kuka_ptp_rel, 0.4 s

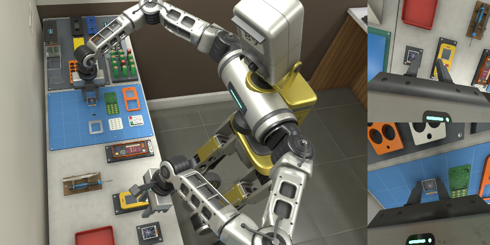R joints 98 53 -118 79 -81 70 -62, 498 -364 12, 0 0 -100, -100 9 0, 34. L joints 101 49 -104 122 -106 74 -109, 437 164 94, 34 -3 -94, -8 -100 0, 40. Torso joints 348. Base. Camera 572 534 1006, -30 -54 -78, -93 34 12

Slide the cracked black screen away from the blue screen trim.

R: PTP_REL {A1 1.84, A2 -2.07, A3 -2.22, A4 1.47, A5 -3.39, A6 1.67, A7 4.31}
R: GRIP(31.6)
L: PTP_REL {A1 0.04, A2 0.09, A3 0.01, A4 0.09, A5 0.01, A6 0.00, A7 -0.01}
